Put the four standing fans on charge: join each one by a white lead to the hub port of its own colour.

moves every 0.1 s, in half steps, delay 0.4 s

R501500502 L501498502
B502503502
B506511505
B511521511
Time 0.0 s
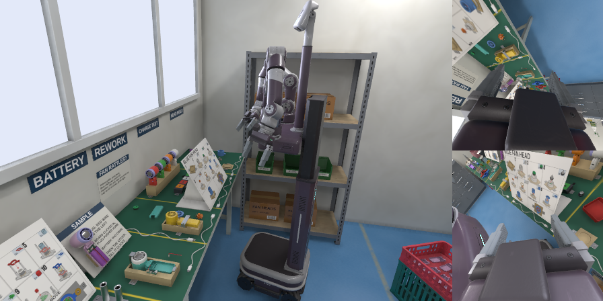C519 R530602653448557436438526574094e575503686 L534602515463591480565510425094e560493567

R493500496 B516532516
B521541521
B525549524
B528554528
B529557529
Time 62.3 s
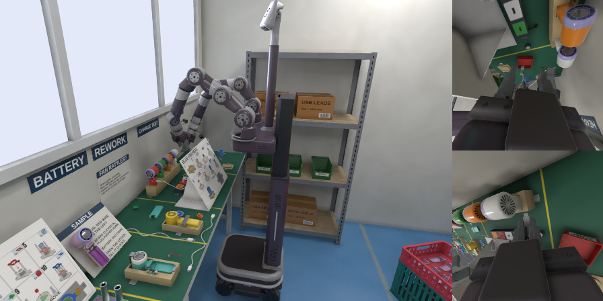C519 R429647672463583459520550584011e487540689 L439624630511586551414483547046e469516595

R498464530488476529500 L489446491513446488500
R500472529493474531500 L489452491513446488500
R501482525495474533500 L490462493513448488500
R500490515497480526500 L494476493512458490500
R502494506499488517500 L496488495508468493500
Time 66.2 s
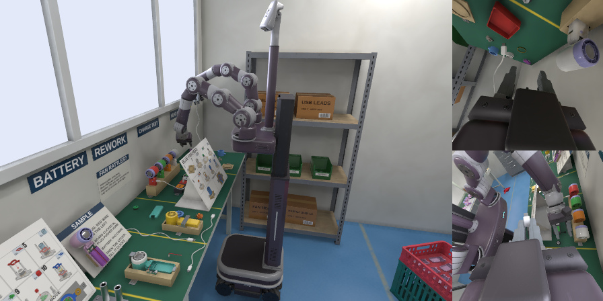C519 R454559671513551415403523499011e508511694 L439635664504570571400507499046e464532612

R480528510505498509500 L508514514501506504500e498518513
R489530505504500505500 L506512513501506504500e497516511
R496524501 L503510512501506504500
R501512498 L504504507
R503504497500500500500
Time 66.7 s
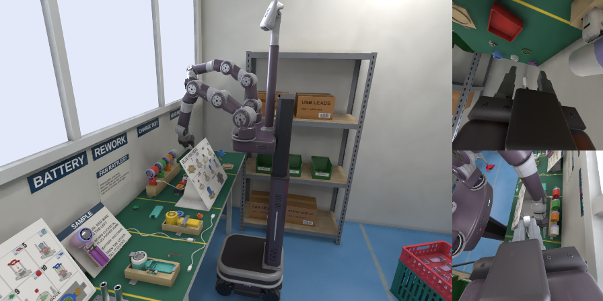C519 R446555675506564423400501494011e506512694 L442640670507570571400502508046e463537616

hold
hold
hold
hold
L501498498
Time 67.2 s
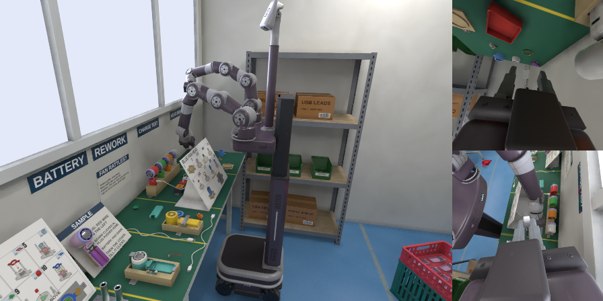C519 R445560676504564424400500494011e505512694 L443641672508570571401500511046e463538618

L501498496
hold
hold
hold
R502498499
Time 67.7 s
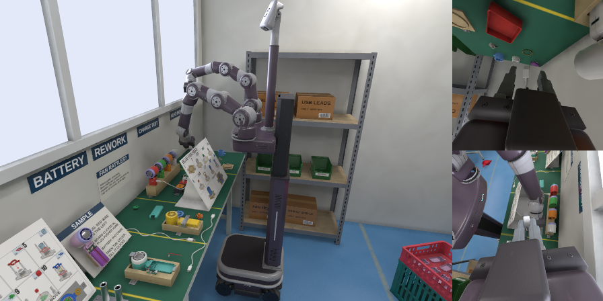C519 R445560676505564424400500494011e505512694 L442641672508570571401500511046e463538618

hold
hold
hold
hold
hold
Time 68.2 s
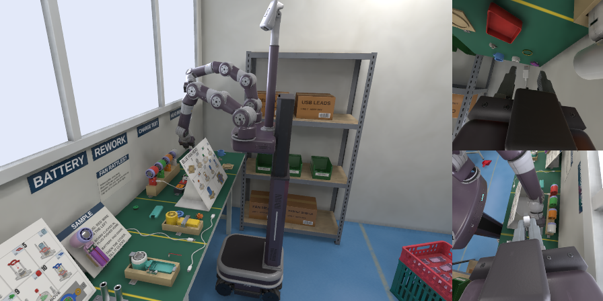C519 R445560676505564424400500494011e505512694 L442641672508570571401500511046e463538618

hold
hold
L505498511502494501500
L509498522502488501497
L509500531502480499500
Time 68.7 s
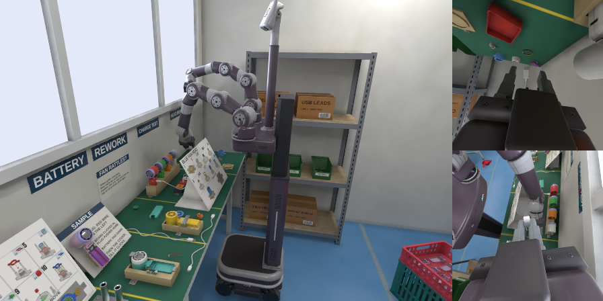C519 R445560676505564424400500494011e505512694 L442641672508570571401500511046e463538618

L509502537500472500497
L506504536500468500500
L503502532498468501500
L500500523498472501500
L498498515498480501500
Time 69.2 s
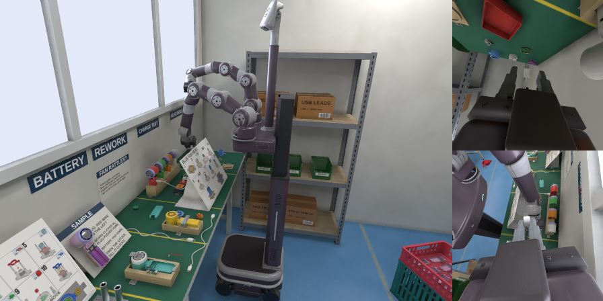C519 R445560676505564424400500494011e505512694 L443642677500569573400500500042e467538623

L500498506500488500500
L500498500
hold
hold
L499504504491498498494
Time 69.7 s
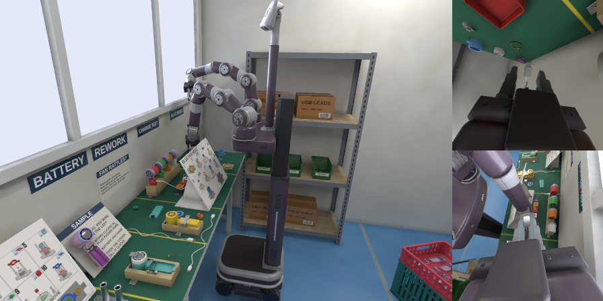C519 R445560676505564424400500494011e505512694 L443642685483570570403500476042e472537630

L498508509482494497460
L500506506487494498464
hold
hold
R501498496499502498500
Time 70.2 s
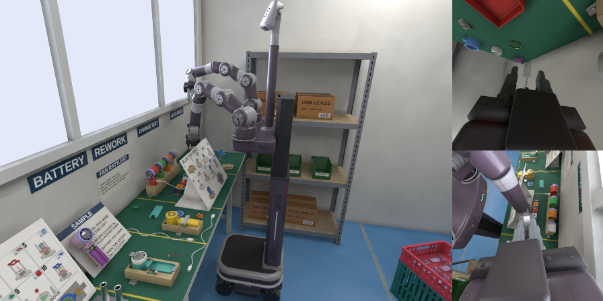C519 R445560676505564424400500494011e505512694 L443643685482573566403500474022e474537631

R501498496502510493500 L502500491501506502500
R501500498506520484500 L498502480499514504500
R502504499509534474500 L494510450496532507500
R502514499512544469500 L488518418495546510500
R507542502514546469500 L489522393495552512500
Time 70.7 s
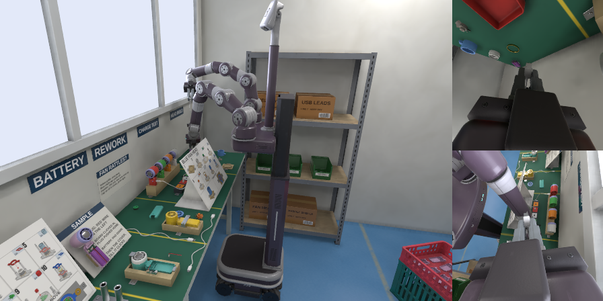C519 R445560676504564423400501495011e505512694 L443644686481575563404500472015e474537632

R510572507514544471500 L494524381495552510500
R514598511514542475500 L502524379494550508500
R512616513515542479500 L508522379492550509500
R507624510515540481500 L512518386490550509500
R502624506516540483500 L513516394490550509500
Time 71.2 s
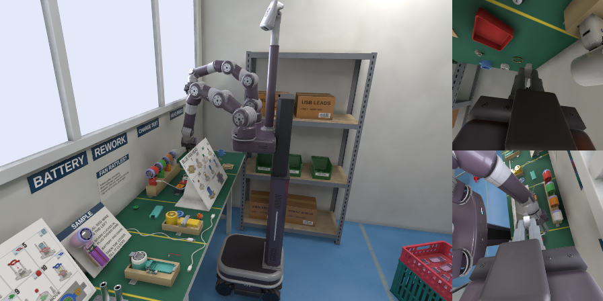C519 R445567677495571430408524531011e510509692 L440648667497577564401490508015e462540617

R491622498518542484500e485534492 L514520404490552509500e487506470
R483620492521544487500 L514526413490554509500e484518465
R476614482522546491500 L511536430490558509500e485530484
R469606474521548494500 L508544450488560510500
R467602464522550498500 L507540469486562510500
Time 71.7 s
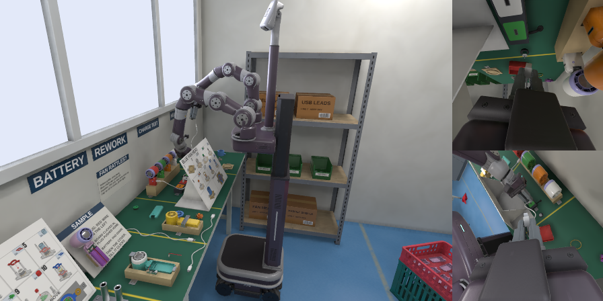C519 R446599680485581443433534566011e508516691 L443654637518582555416485551015e455542599

R465598460523548501500 L504530484486562510500
R469596459524548505500 L504516491486560510500
R473596458523548508500 L504506491486558510500
R479598463522546510500 L500500492486558510500
R483596472520544513500 L500498492486556510500
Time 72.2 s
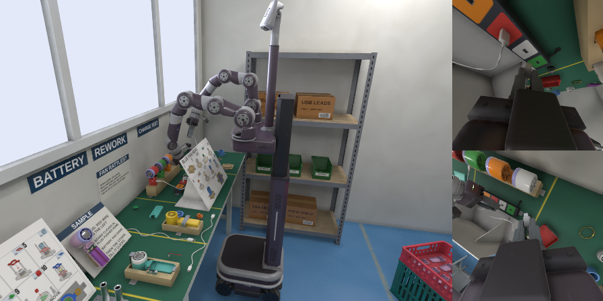C519 R438629673472591469470523593011e499526682 L445664623535588531456486589015e453550601

R489578482517536514500 L500498494488548508500
R492554494512526513500e487558464 L501498496492534507500
R497526497506514507500 L502498499495518504500
hold
hold
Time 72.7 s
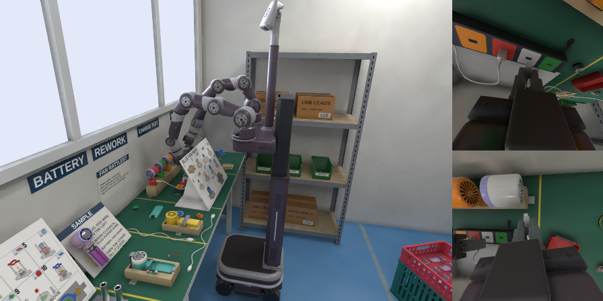C519 R432656664459591502511503599011e489544667 L445665621535594500509496600015e456550611

hold
hold
hold
hold
hold
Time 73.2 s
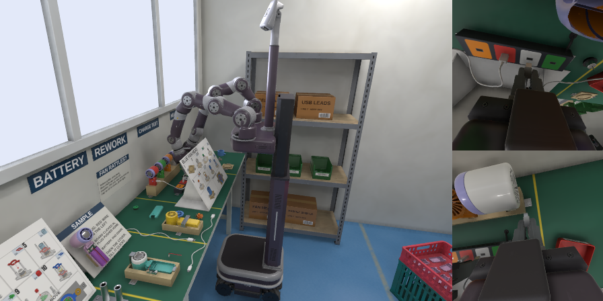C519 R431661664456589509520500598011e488547664 L445665620533594493520500598015e456550613

hold
L504502501
L504506501
L504508501
L504510501
L506510500
L504508499
L502506499
L502506499
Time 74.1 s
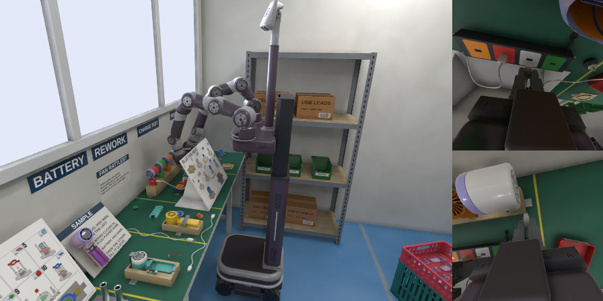C519 R431661664456589509520500598011e488547664 L445667621533594493520500598015e456552613

L502506499
L502506499
L500506500
L502498499
hold
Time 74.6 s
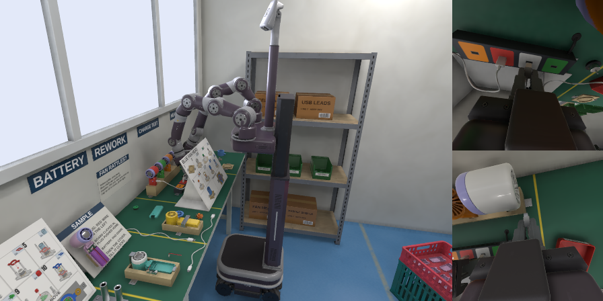C519 R431661664456589509520500598011e488547664 L446670620533594493520500598015e456554613

hold
hold
hold
hold
L502500501
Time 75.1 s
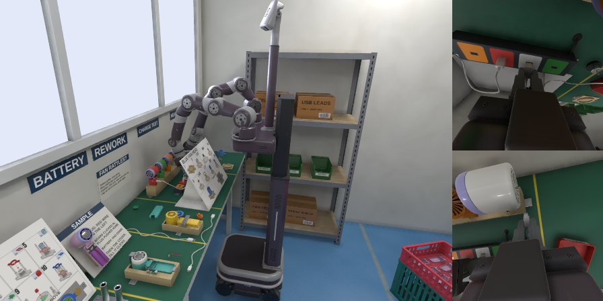C519 R431661664456589509520500598011e488547664 L446670620533594493520500598015e456554613

hold
L504502501
L506502500
L508502500
L510502499
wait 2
L504500501499500498508
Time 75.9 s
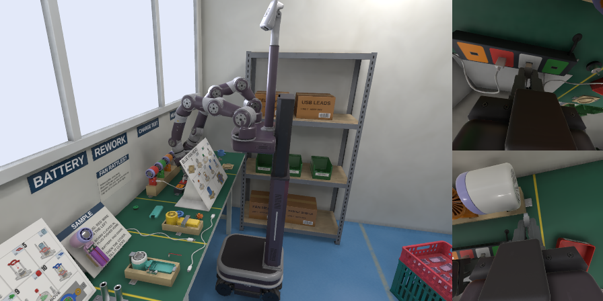C519 R431661664456589509520500598011e488547664 L446670620533594493520500598015e456554613

L498500501500500500500
L492498502501500504500
L488496503502500508500
L483494505503500510500
L483496505503500512508
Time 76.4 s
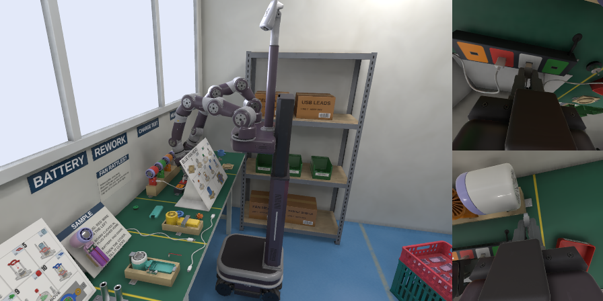C519 R431661664456589509520500598011e488547664 L446670620533594493520500598015e456554613

L487498504503500510500
L492500502502500506500
hold
L500500500
L502500499
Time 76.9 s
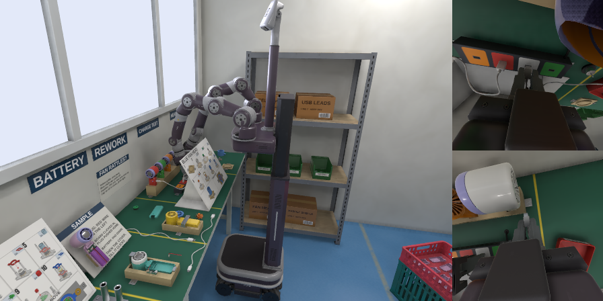C519 R431661664456589509520500598011e488547664 L443669621526596495520500598016e456552613

hold
hold
L502500499500500500490
hold
hold
hold
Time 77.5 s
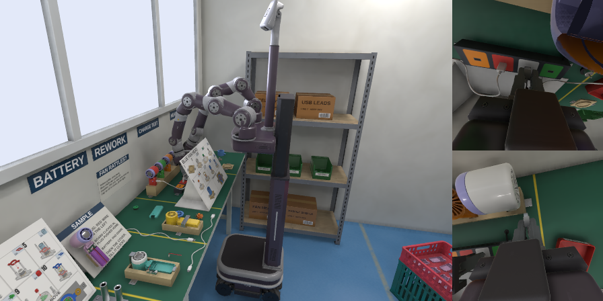C519 R431661664456589509520500598011e488547664 L442669621525597495520500598016e456552613

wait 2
L502502499
L502506499
L502508499
L502512499
L502516499
L502518499
L504522499
L504524499
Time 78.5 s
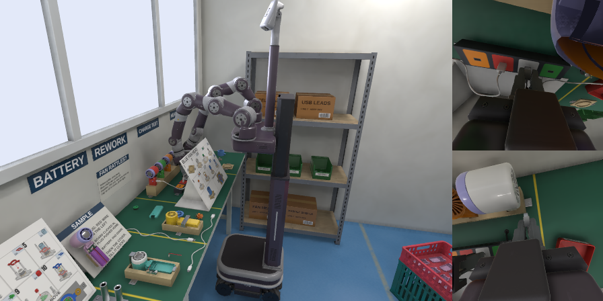C519 R431661664456589509520500598011e488547664 L442669621526597495520500598015e456552613

L506522498
L506522498
L506524498
L506526498
L500500500500500500500
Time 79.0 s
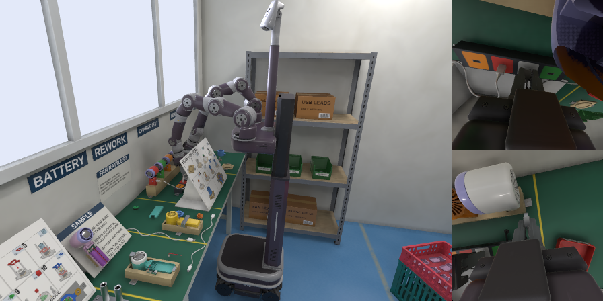C519 R431661664456589509520500598011e488547664 L442671621526596495520500598015e456554613

hold
hold
hold
hold
hold
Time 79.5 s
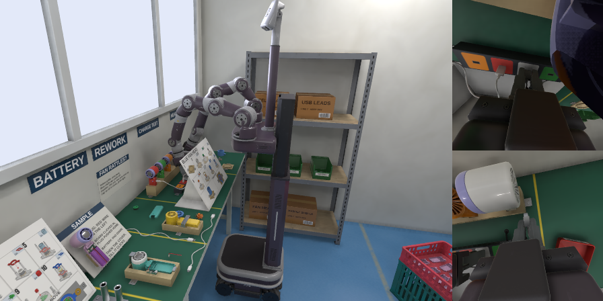C519 R431661664456589509520500598011e488547664 L442671621527596495520500598015e456554613

hold
L502496499
hold
L500492500
hold
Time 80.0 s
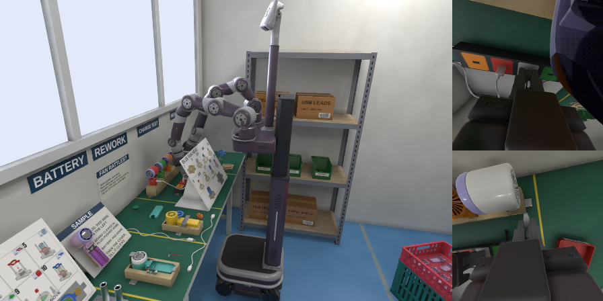C519 R431661664456589509520500598011e488547664 L442671621527596495520500598015e456554613

hold
L500492500500500500513
hold
hold
hold
hold
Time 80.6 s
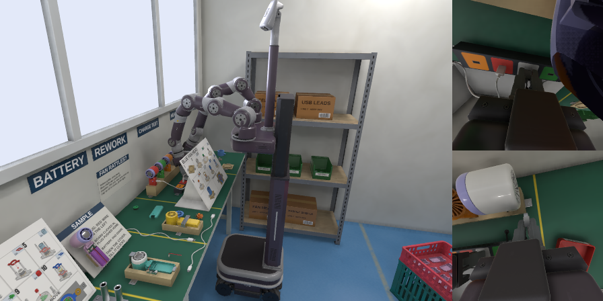C519 R431661664456589509520500598011e488547664 L442671621526596495520500598015e456554613

L500482500
R502500499498500499500 L496458499
R501500498495500497500 L480430495497502505503
R501498496494498495500 L459408489493506510504
R498498494494498495500 L450398473488512522500
R497498490495498497500 L451400454485520536500
